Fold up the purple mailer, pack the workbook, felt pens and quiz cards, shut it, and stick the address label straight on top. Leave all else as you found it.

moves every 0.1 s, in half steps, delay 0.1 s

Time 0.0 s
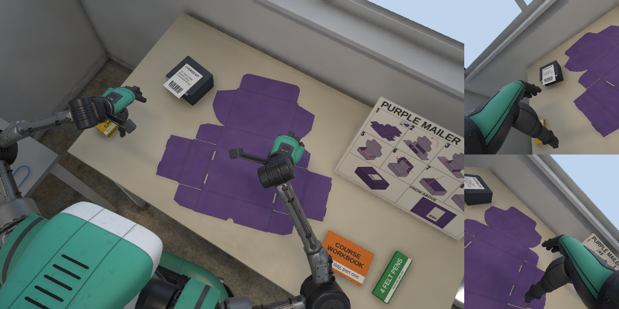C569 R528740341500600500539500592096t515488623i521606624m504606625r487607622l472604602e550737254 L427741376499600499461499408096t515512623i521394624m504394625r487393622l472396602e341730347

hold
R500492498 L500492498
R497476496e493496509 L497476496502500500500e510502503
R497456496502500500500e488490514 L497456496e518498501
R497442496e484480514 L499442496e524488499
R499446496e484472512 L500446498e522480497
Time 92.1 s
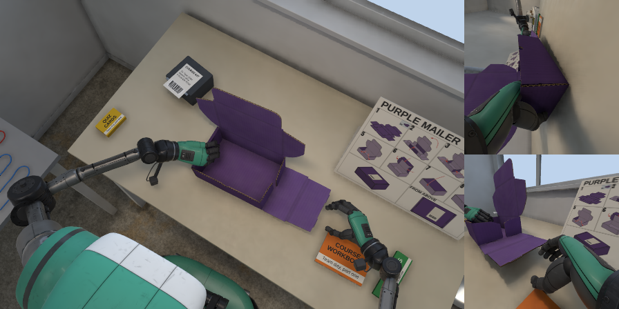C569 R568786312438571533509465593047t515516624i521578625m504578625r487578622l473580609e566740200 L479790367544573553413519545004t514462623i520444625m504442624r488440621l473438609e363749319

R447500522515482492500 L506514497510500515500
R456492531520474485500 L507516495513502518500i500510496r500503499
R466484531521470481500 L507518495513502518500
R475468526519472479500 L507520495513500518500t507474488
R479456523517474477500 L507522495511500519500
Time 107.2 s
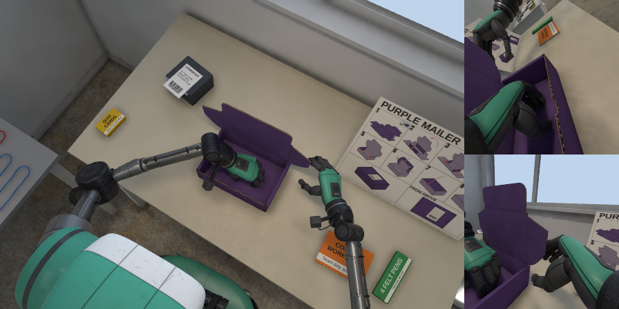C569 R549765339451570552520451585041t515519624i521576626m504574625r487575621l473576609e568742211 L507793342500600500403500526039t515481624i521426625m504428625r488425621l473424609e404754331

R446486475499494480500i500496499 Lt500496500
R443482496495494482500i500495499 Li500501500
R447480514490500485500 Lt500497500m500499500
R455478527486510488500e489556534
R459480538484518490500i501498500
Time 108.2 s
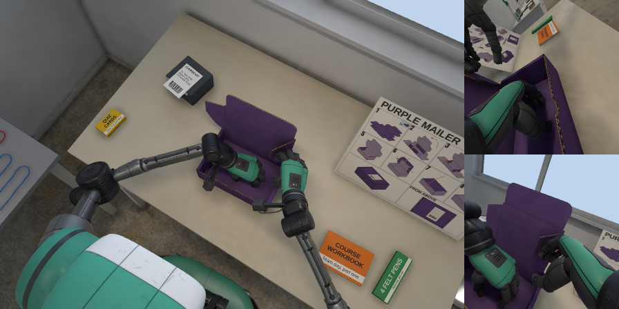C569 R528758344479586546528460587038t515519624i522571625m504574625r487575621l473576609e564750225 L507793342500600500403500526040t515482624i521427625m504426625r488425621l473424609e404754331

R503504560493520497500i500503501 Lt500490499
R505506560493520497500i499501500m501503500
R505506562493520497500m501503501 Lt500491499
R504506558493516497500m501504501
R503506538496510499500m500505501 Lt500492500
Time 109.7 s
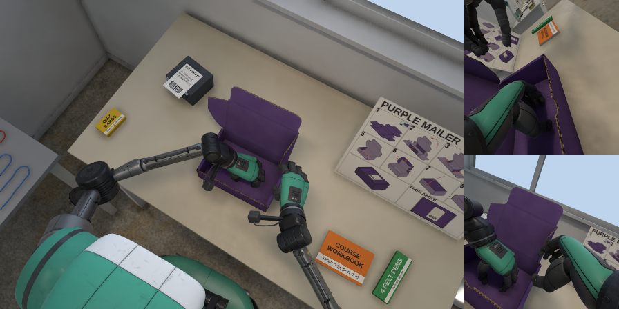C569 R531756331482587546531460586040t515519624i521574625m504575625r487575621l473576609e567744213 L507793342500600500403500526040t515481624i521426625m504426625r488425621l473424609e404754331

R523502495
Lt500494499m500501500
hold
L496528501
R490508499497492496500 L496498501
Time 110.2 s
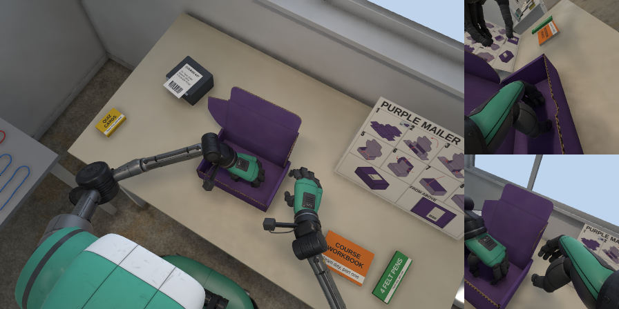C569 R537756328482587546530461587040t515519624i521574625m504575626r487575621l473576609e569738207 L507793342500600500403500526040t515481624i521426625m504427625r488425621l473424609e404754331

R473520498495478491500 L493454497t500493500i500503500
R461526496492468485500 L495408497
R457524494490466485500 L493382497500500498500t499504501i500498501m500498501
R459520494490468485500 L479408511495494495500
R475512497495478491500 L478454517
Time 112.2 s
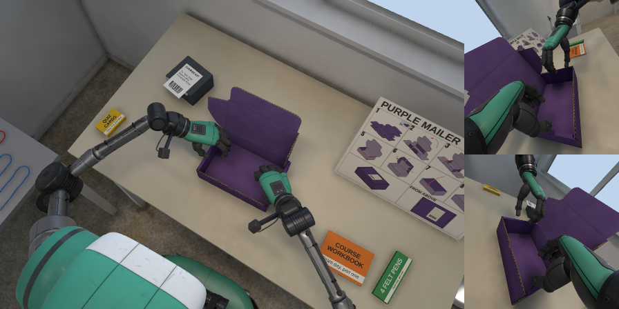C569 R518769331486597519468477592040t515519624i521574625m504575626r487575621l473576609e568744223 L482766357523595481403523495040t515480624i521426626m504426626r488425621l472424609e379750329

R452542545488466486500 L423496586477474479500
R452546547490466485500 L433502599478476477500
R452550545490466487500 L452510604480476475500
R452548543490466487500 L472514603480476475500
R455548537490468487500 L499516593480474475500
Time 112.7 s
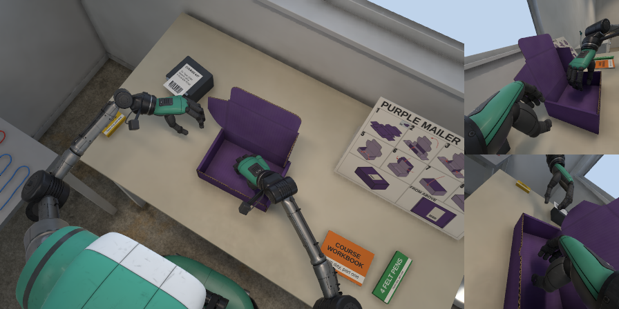C569 R506781342494600506440492579040t515519624i521574625m504575626r487575621l473576609e560749244 L467766379548583471413539469040t515480624i521426626m504426626r488425621l472424609e370751324

R462548528492472489500 L524514579480472477500e546516512
R476548516495484493500 L556512551481470481500
R491546505497494496500 L580506525484470484500
R500542498 L569502504488478490500
R503542495 L536498499
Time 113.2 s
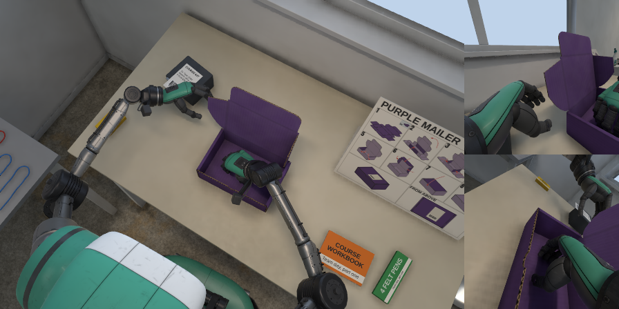C569 R499791347500600501427499568039t515519624i521573625m504574625r487575621l473576609e552751257 L479768394569567473433546442040t515480624i521426626m504426626r488425621l472424609e383756326

R503546495 L510502501500496498500
Rt500500501
L503504506500500500500
Rt501501502i500502501
R505546495498500500500i500503501m499502500 L503502504
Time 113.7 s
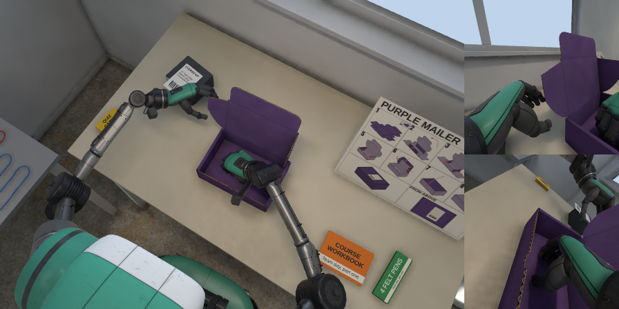C569 R499791347500600501427500569040t515519624i521573625m504573625r487575621l473576609e552751257 L480768393570567475434546440040t515480624i521426626m504426626r488425621l472424609e383757325

hold
R503546495i500503501
L503504508
Ri500504501m501500500 L503506510
hold
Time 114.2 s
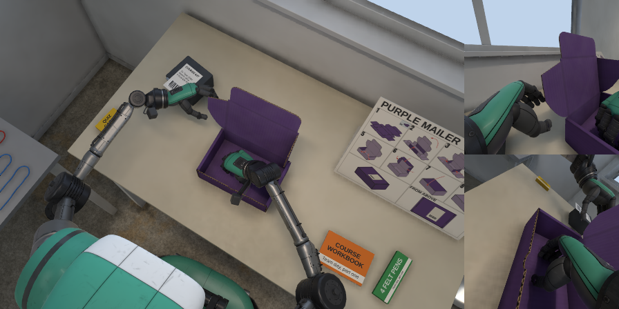C569 R499791347501600501427500568040t515519625i521573625m503575625r487575621l473576609e551751257 L480768393570567475434546441040t515480624i521426626m504426626r488425621l472424609e383757325

hold
R505544495t502501501i500505501 L502502502
R505536495 L501502482500498500500
R505526495i501506501 L496500460502494502500
R503524495t502501500 L483494450504488501500
L469486450508484501500
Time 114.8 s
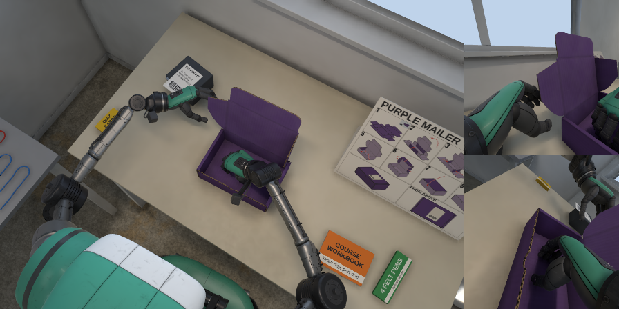C569 R499791347501600500427500568039t515520625i521574625m504575625r487575621l473576609e552751257 L480768390570567476435546440040t515480624i521426626m504426626r488425621l472424609e379758323

R501524496 L464486447510484503500e412476462
Rt501499500 L470488444513486506500
L485490439517496508500
Ri500505500 L501488439520504509500i501503499
Rt501499500 L525482446514504514500i501504499
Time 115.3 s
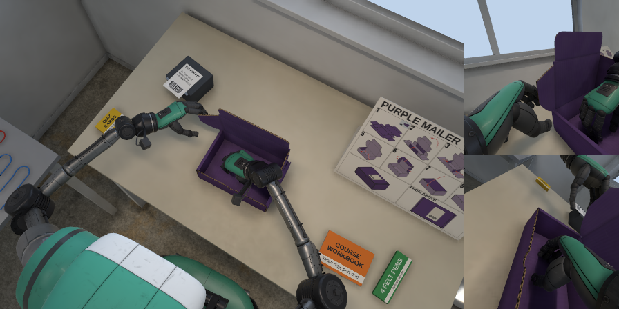C569 R499791347500600501427500568040t515520624i521574626m504575625r487575621l473576609e552751257 L473765376569572492441551437041t515480624i520423626m504426626r488425621l472424609e359752314

Rt501499500 L542476454507498521500
L556476466503488524500i502503499
Ri500505501 L563480477501480522500i502501500
Rt501498501 L569484486499472518500
L568488496498470514500
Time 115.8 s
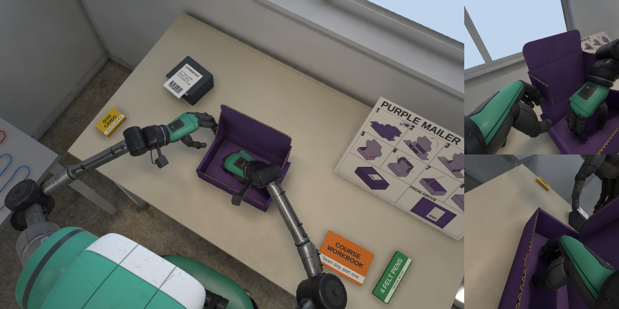C569 R499791347500600501427500568040t515520624i521574625m504575625r487575621l473576609e552751257 L482760366557582501436545437038t515480624i521428624m504426626r488425621l472424609e363752318

Ri500505501 L564492511500472512500i501498501
L556498524499476510500i501497501
L553502533499478508500i500497501
L552504535499480506500m501499499
Rt502497501i500505501 L552504537501480506500i499499500
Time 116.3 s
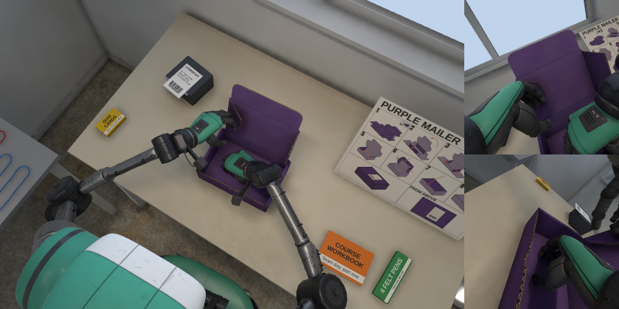C569 R499791347500600501427500568040t515520624i521574625m504575625r487575621l473576609e552751257 L495758369547587512448539424039t515480624i522426626m503427625r488425621l472424609e385760323

L548504536501482506500m501497500
L532504524501488504500
Rt502496501 L509504509500496502500m500495501
L471502484500506500500m500495501
L438500464500514498500m500495501
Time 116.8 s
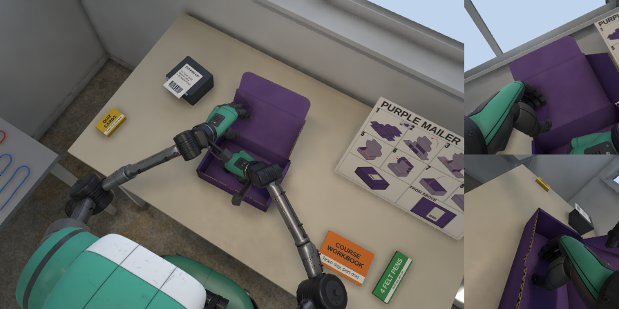C569 R499791347500600501427500568039t515521624i521574626m504575625r487575621l473576609e552751257 L503759374542589518456537418039t515480624i521425626m504427625r488425621l472424609e396761325

L417498455499518496500m500496501
Rt502495500 L413498454497520494500
L414498452497520494500m500501500
L417498457497520496500m500503500
L418498494
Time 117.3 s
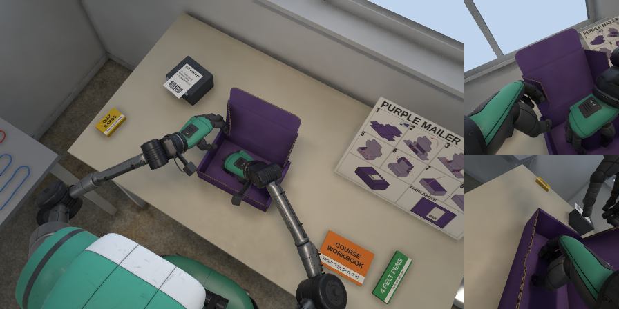C569 R499791347500600501427499568040t515520624i521574625m504575625r487575621l473576609e552751256 L485757363548587512448539425041t515480624i521426626m504423626r488425621l472424609e374759319

Rt502495501 L423498529500506500500e415436482
L451500535
hold
Ri500506500
hold
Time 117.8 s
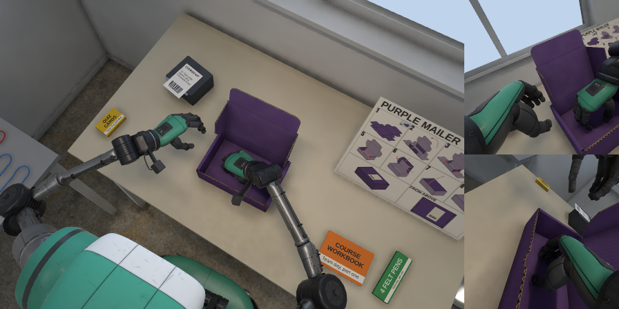C569 R499791347500600501427499568040t515519624i521574625m504575625r487575621l473576609e552751256 L471757365550586509444540428040t515480624i521425626m504425626r488425621l472424609e356749314

hold
Rt501497501i500502500
Rt501504500i500498500m500499500
Rt501509499i500495500m500498500 L500500500
Rt501510499i500494500
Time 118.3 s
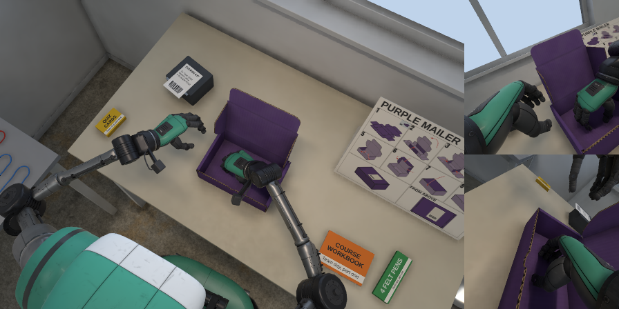C569 R499791347500600501427500568040t515520624i521576625m504574625r487575621l473576609e552751257 L471757365549586509444540428040t515480624i521425626m504425626r488425621l472424609e357749314

Rt501509499m500498500
Rt501508499 L500502502
Rt501505499i500495499
Rt501503500i500496500m500501500
R503502495i500497500 L489504508496492503500t500506500i500495500m500495500r500495500l500495500
R501464494t501500500i500499500m500502500r500501500l500501500 L466510517493478505500t500511500i500489500m500489500r500489500l500489500
R499422496t500496500i501500500m500502500l500502500 L447514526489466506500t500516500i500485500m500485500r500485500l501488500
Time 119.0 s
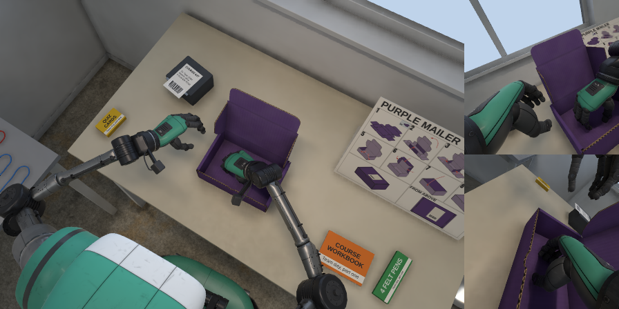C569 R499791347500600500427500568037t515523624i521575625m504573625r487575621l473576609e552751256 L470757365549587509445539427042t515481624i521424626m504425626r488424621l472423609e356749314

R497392496t500495500i500502500m500502500 L439516525489462508500t500517500i500484500m500484500r500484500l500488498
R513406480500508500500i500502500r500501500e526462496 L437516523489462508500r500489500l500493498
R540438458498520502500 L439516525489462508500r500494500l500494498
R568468438498532502500 L439516527489462510500l500497499
R579484428498538502500 L441516527489462510500r500499500l500498499
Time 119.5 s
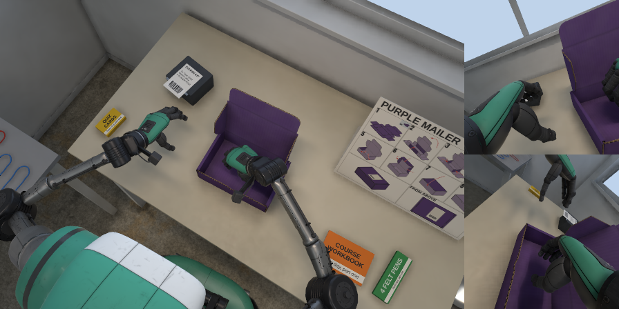C569 R502772343500600500431500573042t515519624i521576625m504575625r487576621l473578609e558744255 L455761371540590515469529410082t515502624i521405626m504405626r487405621l473406607e351747310

R580488428498538502500 L441516527489462510500l500499499
R580490428498538502500 L439518527489460508500
R583494429498538502500 L437518527489460508500
R585498429498538502500 L437518527487462510500
R587502429499538504500 L439516527487462510500e503496510
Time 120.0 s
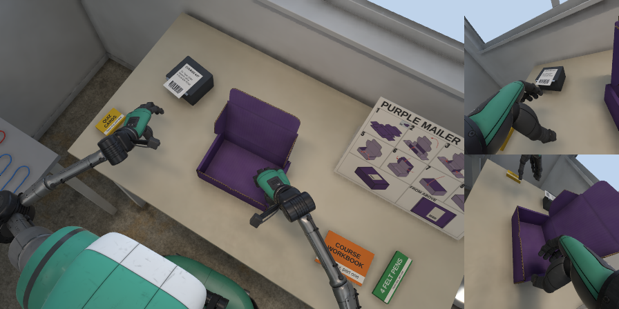C569 R522768325498600500459499591042t515519624i521576625m504575625r487576621l473578609e569740229 L439765378529594518499519402083t515502624i521405626m504405626r487404622l473404606e351747309

R587506429499538504500 L441516529489462510500e506496511
R585508431500538502500 L440516529489460508500
R586510435500538502500 L440516529489460508500
R586514437501536504500 L439518527487462508500
R586516437499536504500 L439518527487462510500
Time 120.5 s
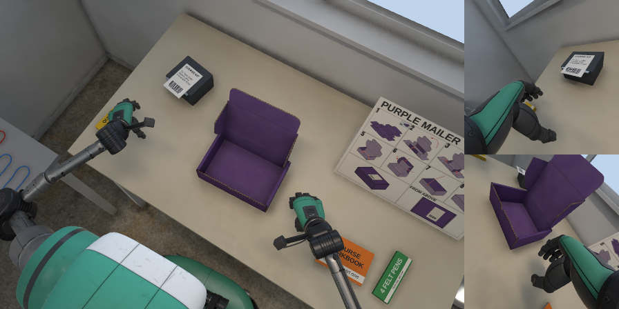C569 R546770306495600502495498600042t515519624i521576625m504575625r487576621l473578609e571718197 L422770386515598515534509406083t515502624i521405626m504405626r487404622l473403606e353747311

R584516439501538504500 L440516529489462510500
R581516442501538504500 L440516529489462510500
R577516444501538504500e474440461 L440516529489462508500
R575516449501536506500 L439516527489462508500
R570516454501536506500 L439516527489462508500
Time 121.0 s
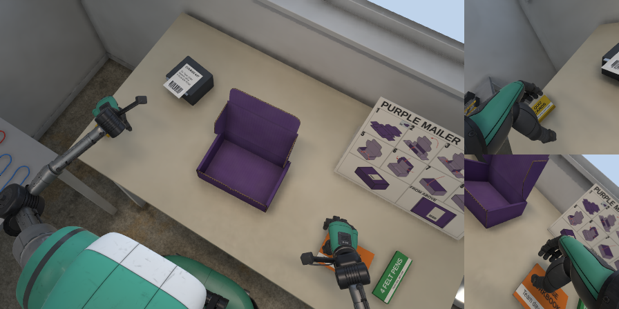C569 R566774292492600505528498596042t515518624i521576625m504575625r487576621l473578609e565700185 L406774392505600508563503422083t515502624i521405626m504405626r487404622l473403606e357748315

R563520461501538504500 L440518529489462510500
R545516473500530502500 L453512523491470507500
R523508489500516502500 L475506512
R505502495500504500500
hold
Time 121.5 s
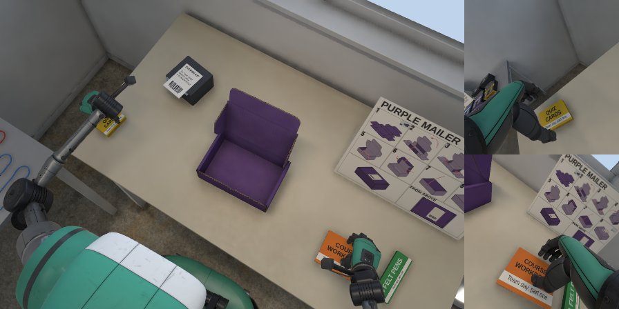C569 R578778285490599508549498587042t515518624i521576625m504575625r487576621l473578609e563696183 L395777397499600501579501439083t515502624i521405626m504405626r487404622l473403606e361749318

hold
hold
R500500502
hold
L500498498
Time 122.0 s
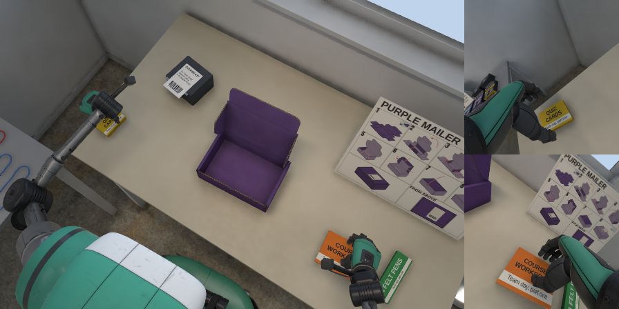C569 R578778285491599508549498587042t515518624i521576625m504575625r487576621l473578609e563696183 L395777397499600501579502438083t515502624i521405626m504405626r487404622l473403606e361749318

hold
hold
hold
Rt500498501i500503500m500501500
Rt500485501i500517498m500510500r500504500l499501500
Rt497468498i500532494m499529497r500514500l498510499
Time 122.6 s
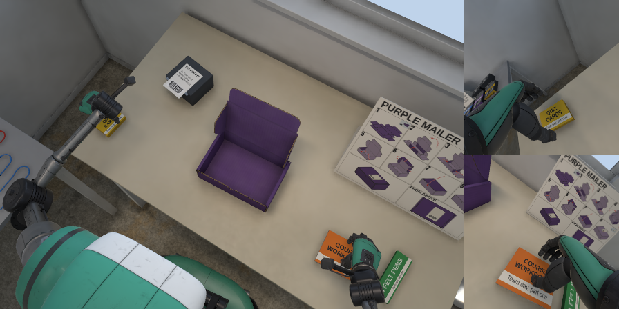C569 R578778285491599508549498587045t515517624i521577625m504576625r487576621l473578609e563696183 L395777397499600501579502438083t515502624i521405626m504405626r487404622l473403606e361749318

Rt498456488i500541488m500539491r500535494l497525493
Rt500462484i500535486m500541485r500544486l497536484
Rt500476485r501533487l497533479
Rt501489490i500511492r501517492l500522482
Rt501495495m500506496r500510494
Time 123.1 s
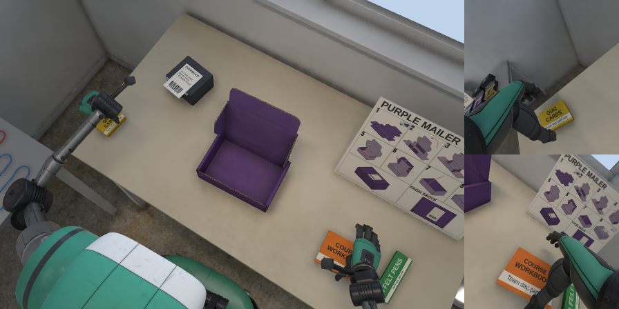C569 R578778285491599508549498587096t514465609i521627610m504627611r488624609l469621589e563696183 L395777397499600501579502438083t515502624i521405626m504405626r487404622l473403606e361749318

Rl501504494
R500502498t501507506i500493506m500495505r500495504l502493508
R500508498t500512510i500488510m500489510r500488510
R500514498t500512509i500488509m500488509r500488509
R500516498t500509506i500494504m500494504r500495504l501496504
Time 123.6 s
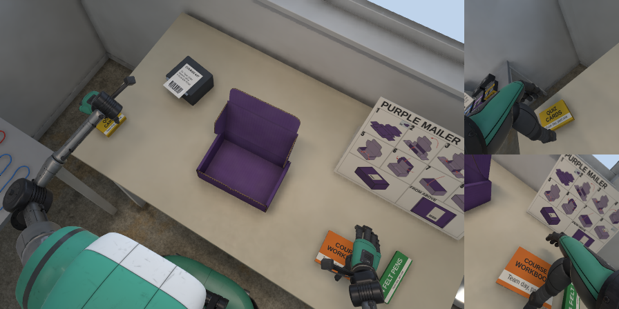C569 R578779285491599508549498587096t515472614i521621615m504622616r488621613l471617592e563696183 L395777397499600501579502438083t515502624i521405626m504405626r487404622l473403606e361749318

R500516498t500504503i500499501m500499500r500496502l500496503
R500514498t500499499i500497501m500498500
R498514498500502500500t500493495i500499501m500498502
R498514498t500498498i500497502m500497502
R498516498t500503502m500498502
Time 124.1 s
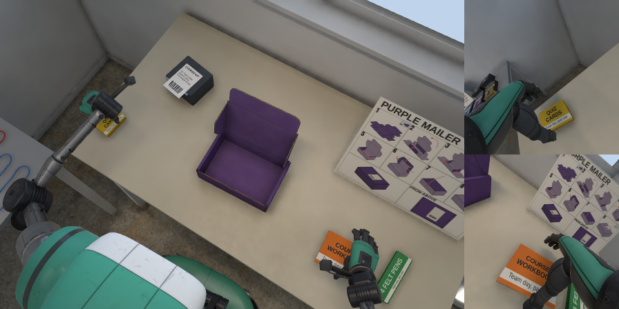C569 R578783285491599508550498587096t515474615i521616618m504616619r488615616l472612596e563698184 L395777397499600501579502438083t515502624i521405626m504405626r487404622l473403606e361749318

R500516498t500503502
R500516498t500502501
R500514498t500503501
R500522498t500509504i500494503m500497501
R500536498t500499500i501500500m500501500
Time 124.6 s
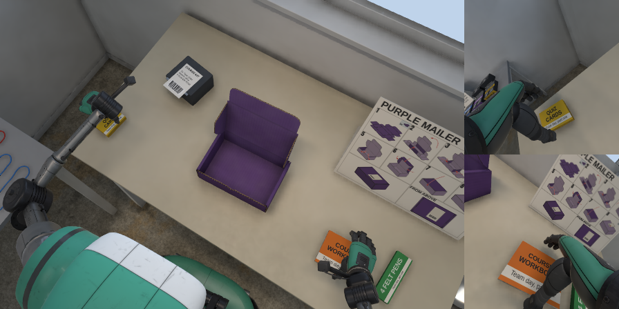C569 R578786284491599508550498587096t515479618i521614619m504615621r488615616l472612596e564700185 L395777397499600501579502438083t515502624i521405626m504405626r487404622l473403606e361749318

R500540498t501500500i500501500m499500500
R500528500t500497498m500501499
R500514500
Rt500499500
hold
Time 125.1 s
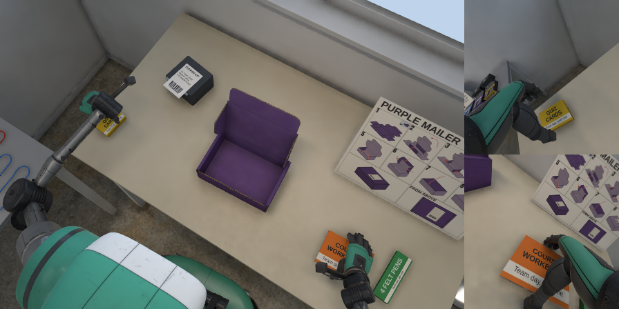C569 R578793284491599508550498587096t515480618i521614620m504614620r488615616l472612596e566704186 L395777397499600501579502438083t515502624i521405626m504405626r487404622l473403606e361749318

hold
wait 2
R500498498
R497496496
hold
R500498498
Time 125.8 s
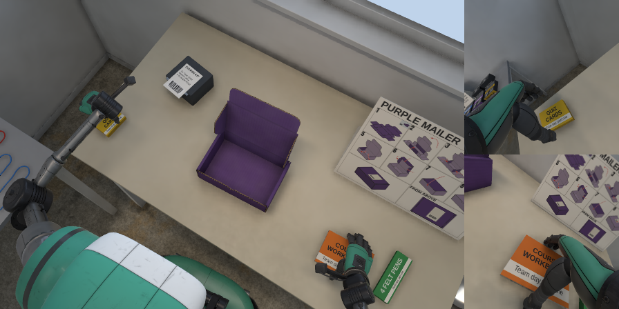C569 R577793284491599508550498586096t515479618i521614620m504614620r488615616l472612596e566703186 L395777397499600501579502438083t515502624i521405626m504405626r487404622l473403606e361749318

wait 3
R500502500
R500506500
R500508500
R500508500
R500498500m500501501
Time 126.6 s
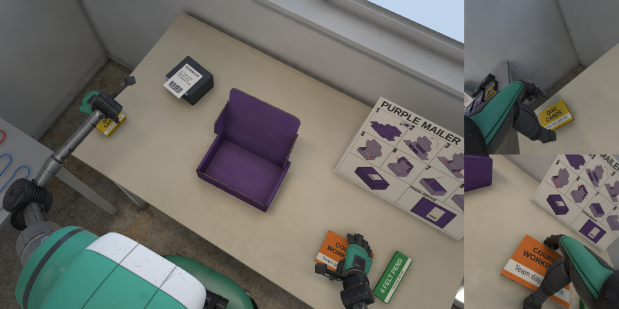C569 R578794284491599508550498587096t516479618i521614620m504614620r488615616l472612596e566703186 L395777397499600501579502438083t515502624i521405626m504405626r487404622l473403606e361749318

Rt499501500
R500500500
hold
hold
Rm500499500
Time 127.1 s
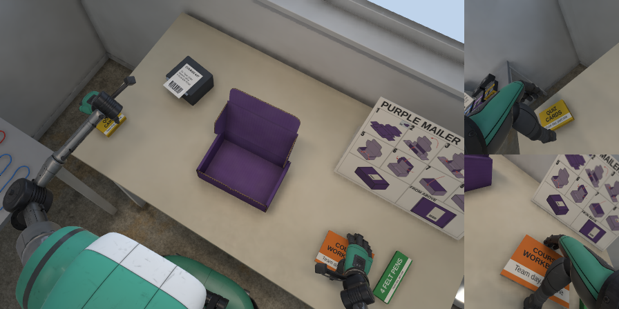C569 R578794284491599508550498586096t515479618i521614620m504616621r488615616l472612596e566703186 L395777397499600501579502438083t515502624i521405626m504405626r487404622l473403606e361749318

Rt500504502i500493503m500493503r500496503l500494505
R500502500
R500504498i500494503r500496503
Rt500504502i500497502m500493503r500495503l500495503
Rt500504502m500493503r500495502l500495503
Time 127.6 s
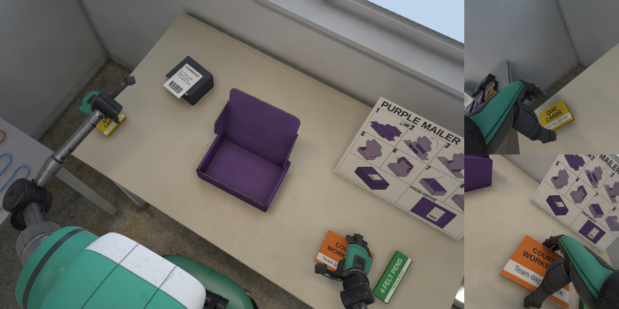C569 R578793284491599509550497587096t515482620i521608623m504614622r488611619l472606601e566703186 L395777397499600501579502438083t515502624i521405626m504405626r487404622l473403606e361749318

Rt500504503i500502499m500493503r500494502
Rt500505503m500492503r500495501l500499501
Rt500506503m500491502r500495500
Rt500509503r499500500l500498501
R498506498m500491502l500496502
